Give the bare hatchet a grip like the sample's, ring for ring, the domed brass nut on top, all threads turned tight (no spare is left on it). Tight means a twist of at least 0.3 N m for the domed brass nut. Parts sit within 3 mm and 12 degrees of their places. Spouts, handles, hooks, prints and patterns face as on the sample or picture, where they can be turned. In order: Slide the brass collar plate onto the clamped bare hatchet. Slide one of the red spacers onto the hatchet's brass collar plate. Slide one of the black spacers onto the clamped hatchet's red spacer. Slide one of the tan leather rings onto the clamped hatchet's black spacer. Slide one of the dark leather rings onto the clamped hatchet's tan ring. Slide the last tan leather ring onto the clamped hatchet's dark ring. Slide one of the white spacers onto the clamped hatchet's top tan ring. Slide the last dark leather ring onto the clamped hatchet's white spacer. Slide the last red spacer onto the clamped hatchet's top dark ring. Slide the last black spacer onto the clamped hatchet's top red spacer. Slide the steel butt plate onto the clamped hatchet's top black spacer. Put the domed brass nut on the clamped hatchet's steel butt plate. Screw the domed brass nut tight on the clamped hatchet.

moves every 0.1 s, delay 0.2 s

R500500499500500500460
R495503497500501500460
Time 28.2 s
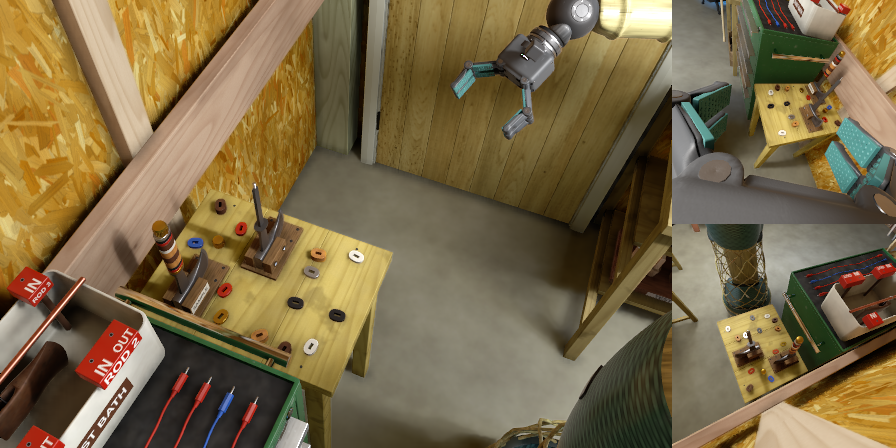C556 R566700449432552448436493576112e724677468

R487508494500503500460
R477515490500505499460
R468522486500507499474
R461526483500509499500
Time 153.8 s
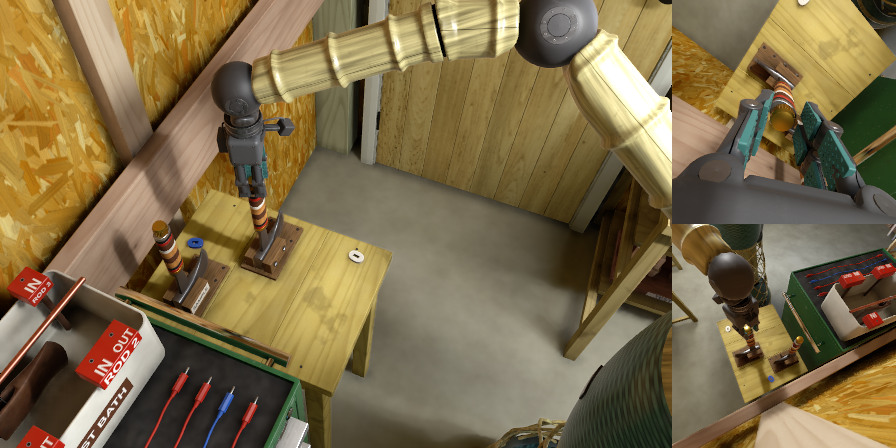C556 R462730435500600499518499402035e578643434

R500499499500446500500e503515514
R500500499501446500500
R499501500501446500500e502516513
R500500500500447500500
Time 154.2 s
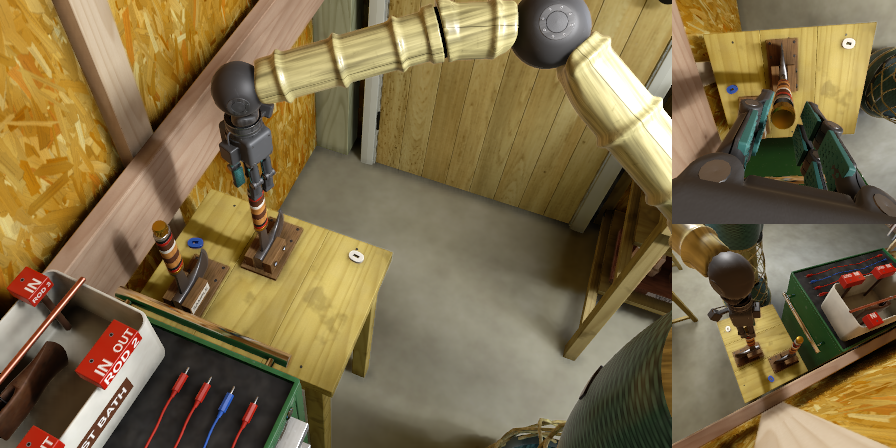C556 R462730435499600499585500447035e580649440

R500500500500448500500
R500499499500448500500e502514510
R500500499500448500500
R500500500500449500477e501514509
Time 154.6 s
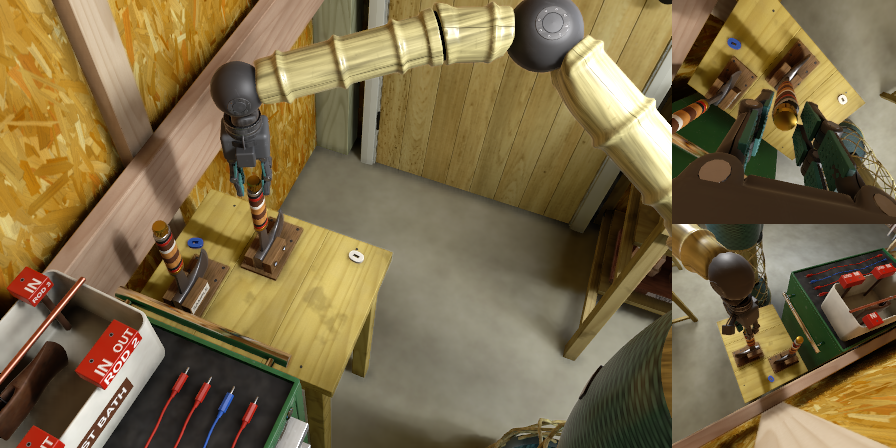C556 R462730435500600499597500525035e580655445

R500500500500463501500
R500500499500483500500
R499500497500501500500
R499500497500513500500
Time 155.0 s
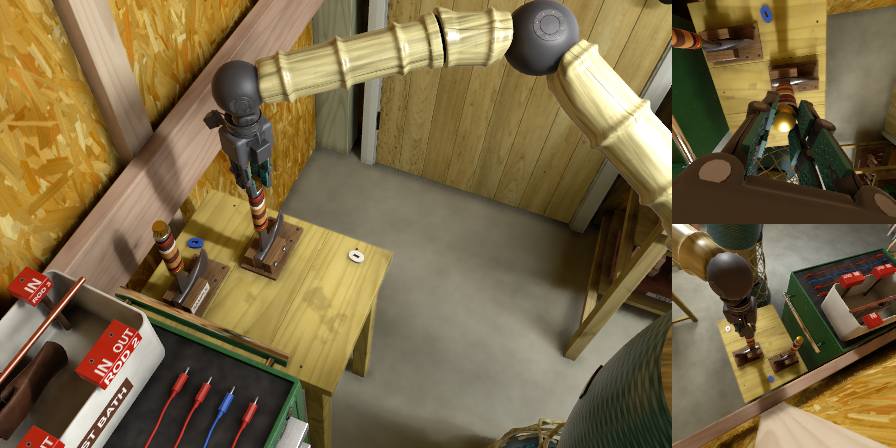C556 R462730436500600499571500571023e581659448

R499500497500528500500
R499500497499543500500e500491494
R499500497499550500500
R499500498499553500500e499488491
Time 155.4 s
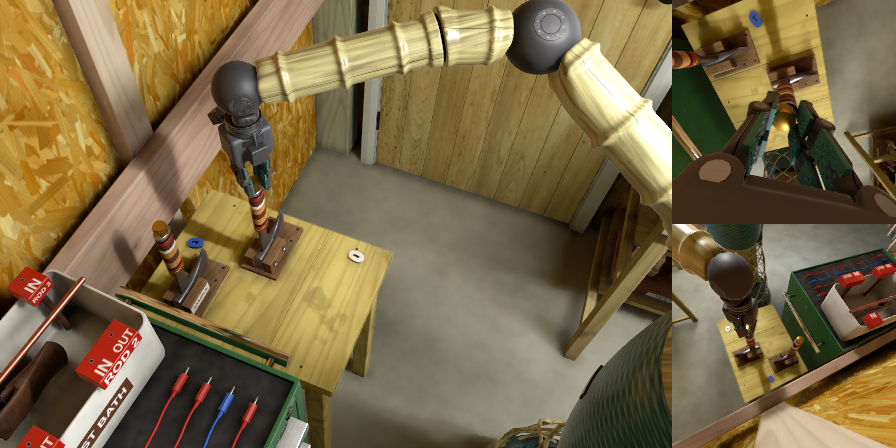C556 R462730436500600499592500538023e581656446

R499500497499553500500
R499500497499553500500e498487490
R499500497499554500500
R499500497499555500500e498485487
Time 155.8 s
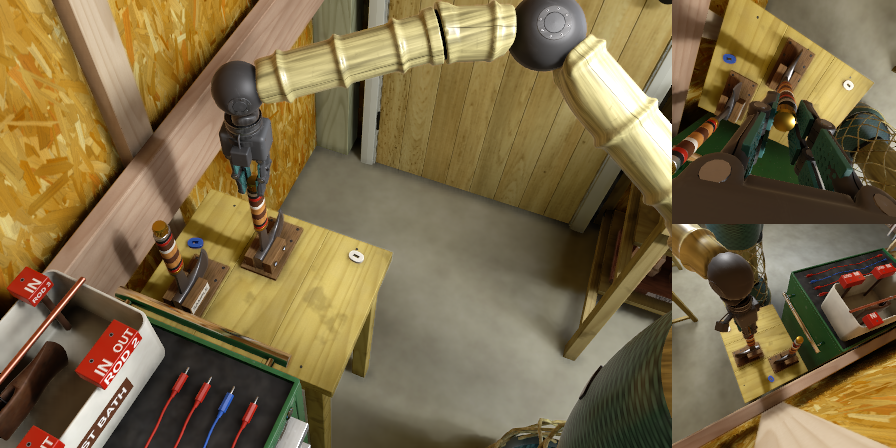C556 R462730436500600499592500462023e580651442

R499500498499556500500
R500500498499556500500e497485485
R500500498499556500500
R500500498499556500500e496485483
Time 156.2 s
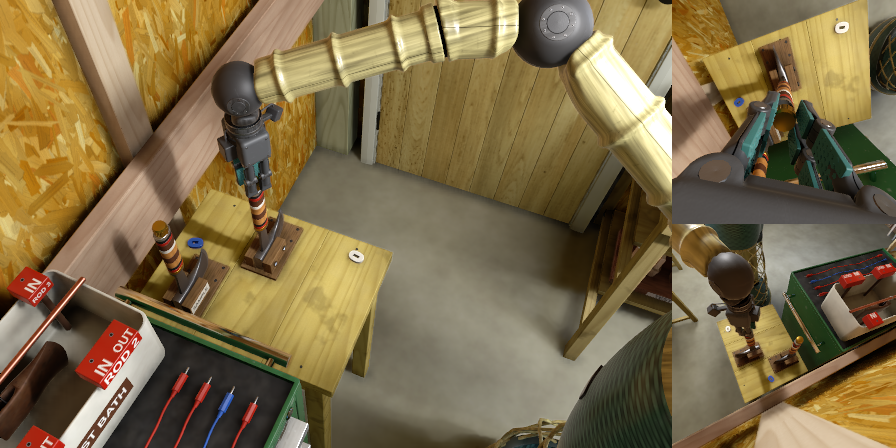C556 R462730436499600500535500406023e579644435

R500500498499557500500
R500500498499556500500e495486480
R500500498499556500500
R500500498499556500500e494488479
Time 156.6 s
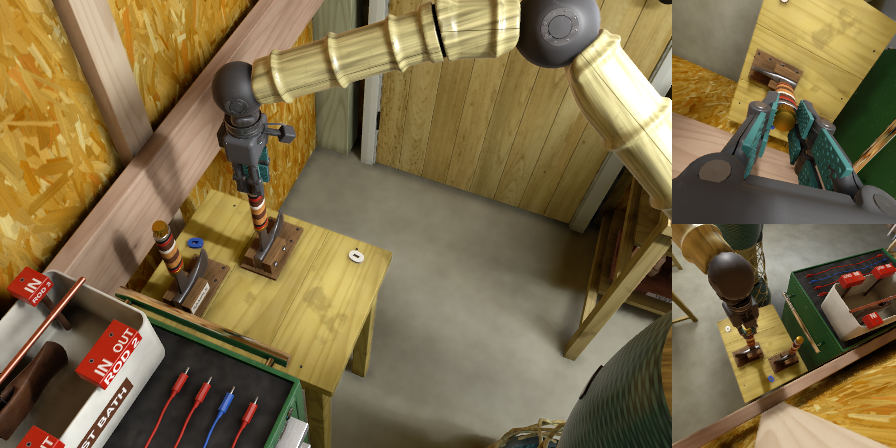C556 R462730436499600500454500411023e577637427

R500500498499556500500
R500500499499556500500
R501500499500556500500e493490476
R501500499500556500500
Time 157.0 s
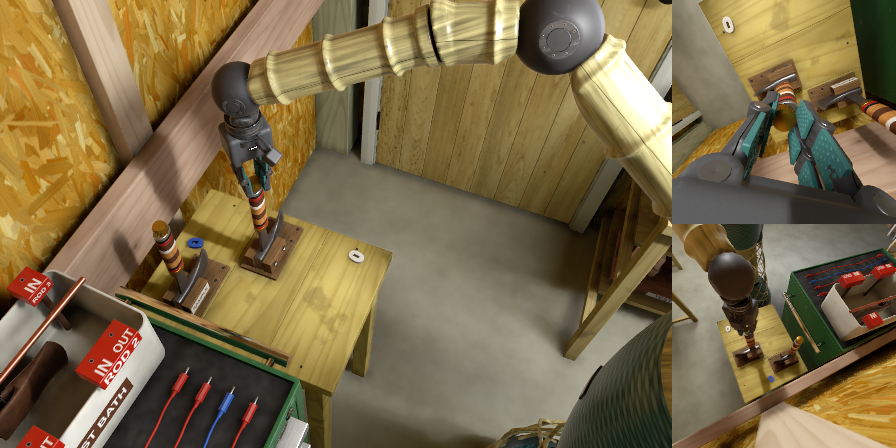C556 R462730436500600500403500475023e573632417

R501500499500557500500
R501500499500557500500e491493473
R501500499500556500500
R501500500500556500500
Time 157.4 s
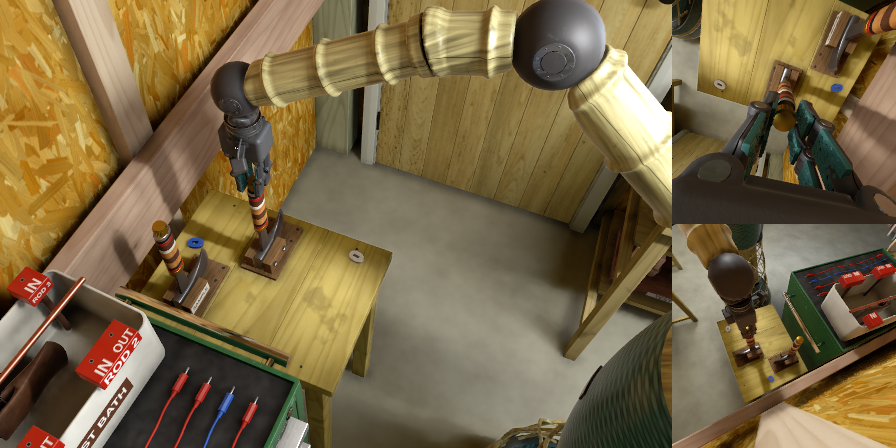C556 R462730435500600500417500555023e570629406

R501500500500545500500
R501500500500524500500
hold
hold
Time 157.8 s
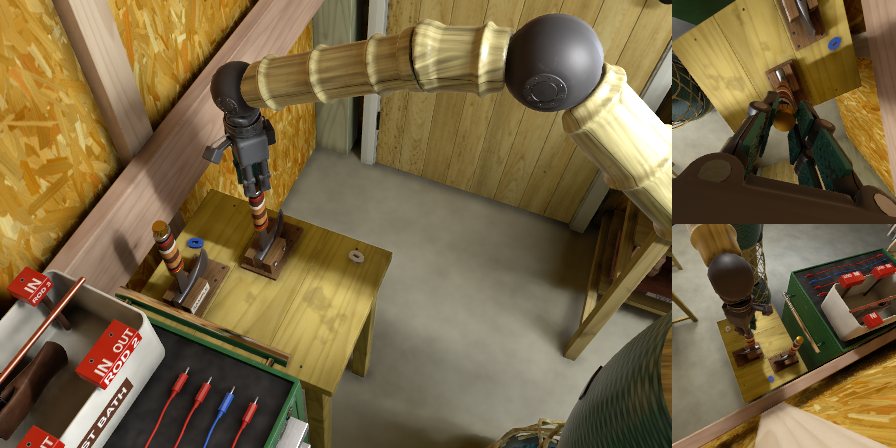C556 R462730435500600499463500593023e566628396

R501500500500493500512e503500507
R501500500500482500500
R501500500500466500500
R500500499500453500500
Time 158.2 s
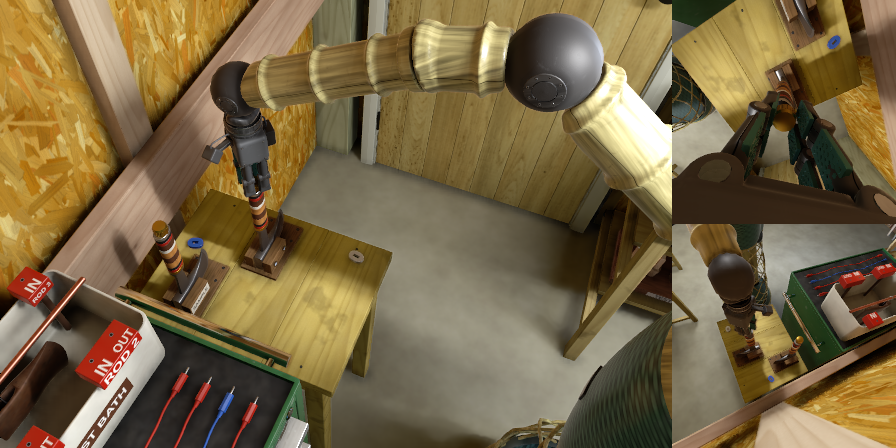C556 R462730435500600499452500588035e567628399

R500500499500447500500e510504529
R500499500500445500500
R500499501500445500500
R499500499500445500500
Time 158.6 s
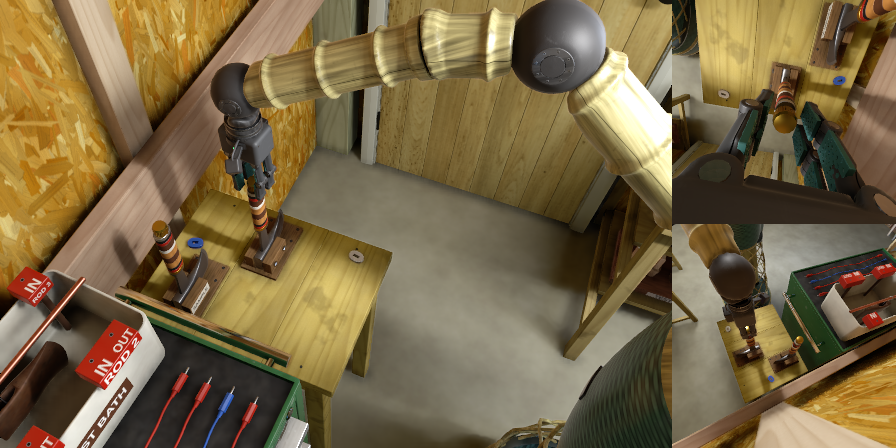C556 R462730435500600500405500530035e571629410

R499500499500445500500e509511528
R500500500499446500500
R501500500499446500500
R500500499500445501500e507513523
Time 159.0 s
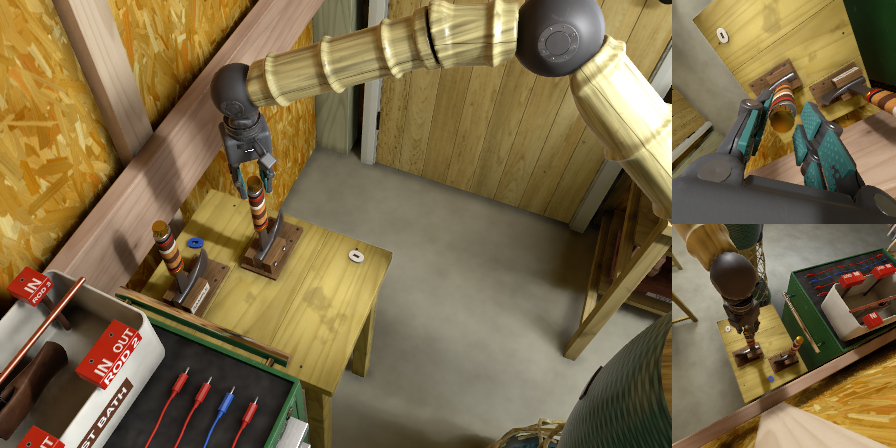C556 R462730435500600500413500450035e575634421

R499499499500445501500
R500500500500446500500
R500500500500446500500e504515520
R500500499500445500500
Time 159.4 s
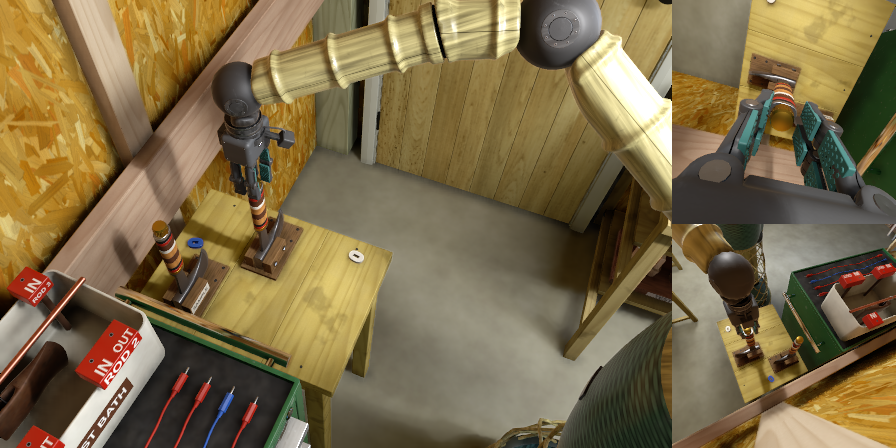C556 R462730435499600499478499402035e578639430

R500500499500445500500e504516518
R500500499500445500500
R499500499500445501500e503516515
R500500500500446501500
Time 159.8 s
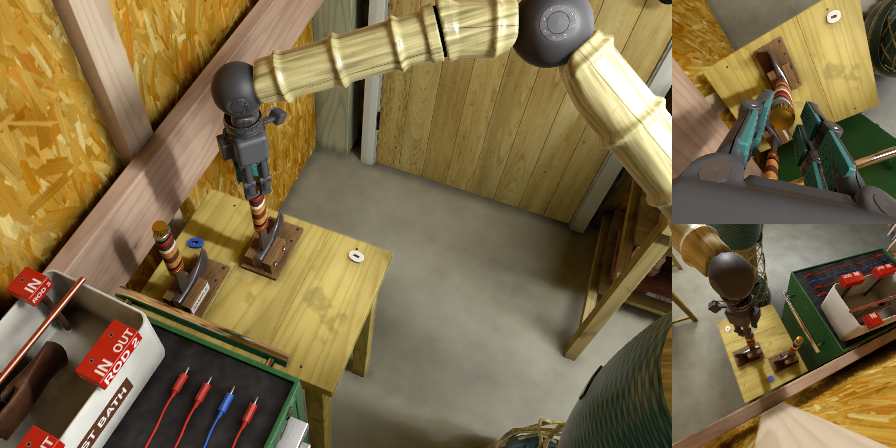C556 R462730435500600499558499418035e579646438

R500500500500447500500e502516513
R500500499501447500500
R499500499501448500500e501514510
R500500499500448500500
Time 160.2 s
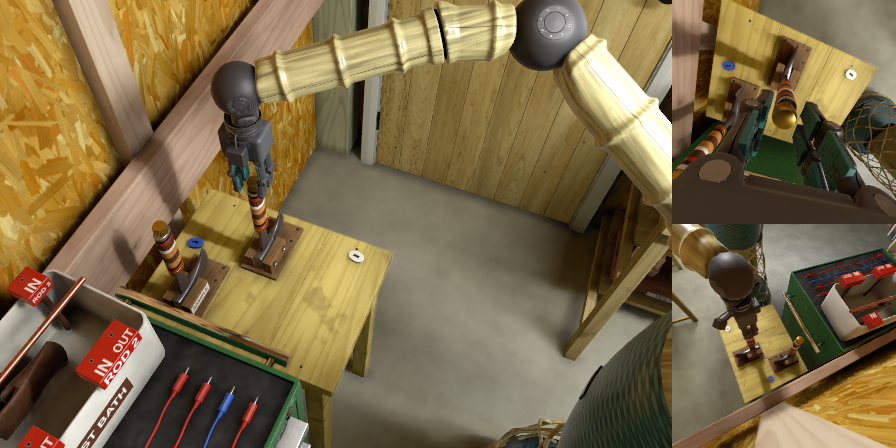C556 R462730435500600499599500486035e580653443

R500500500500448500500
R500500500500449500477e501515509
R500499499500463500500
R500500500500483500500
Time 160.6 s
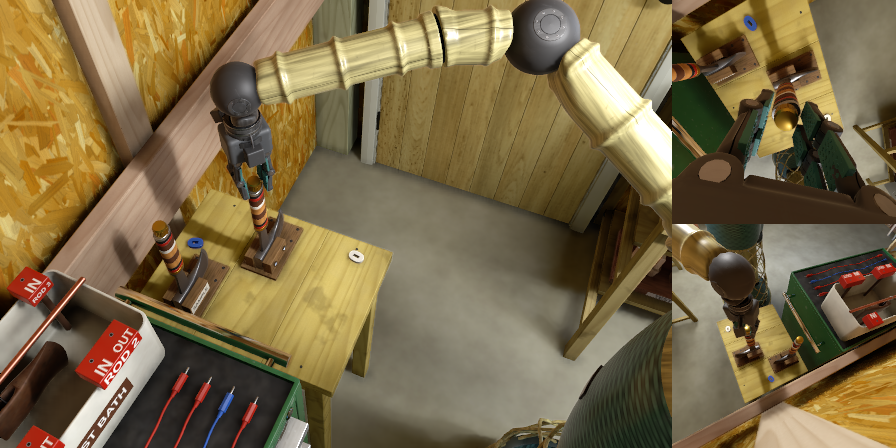C556 R462730435500600499580500560031e581659447

R499500497500501501500
R499500497500513501500
R499500497499528500500
R499500497499543500500e499491494
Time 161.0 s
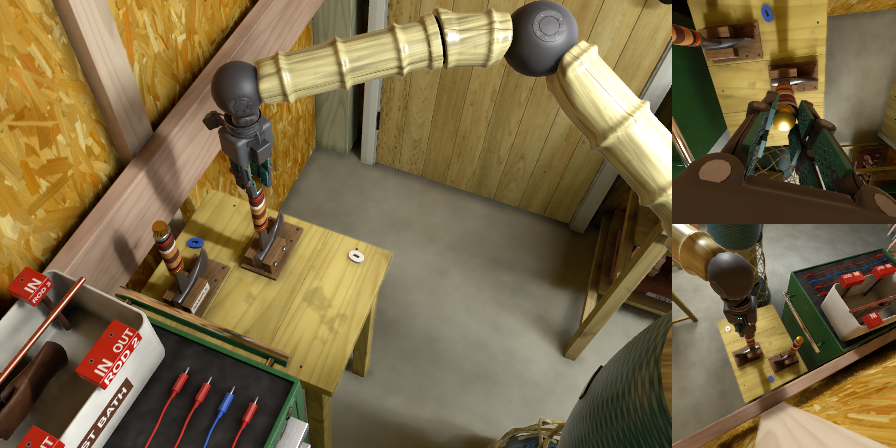C556 R462730436500600500576500565024e581659448

R499500497499551500500
R499500498499553500500
R499500498499553500500e499487491
R499500498499554500500
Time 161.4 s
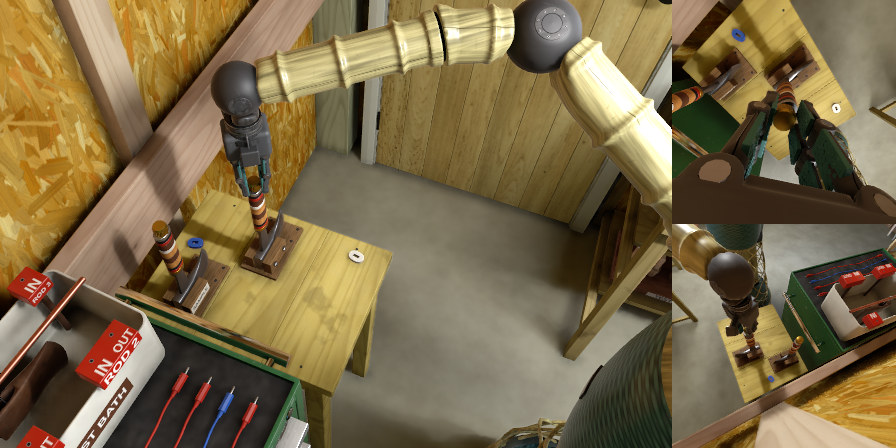C556 R462730436500600499600500501024e580654444

R499500498499554500500e499486489
R499500498500555500500
R499500498500556500500e498486487
R500500498499556500500
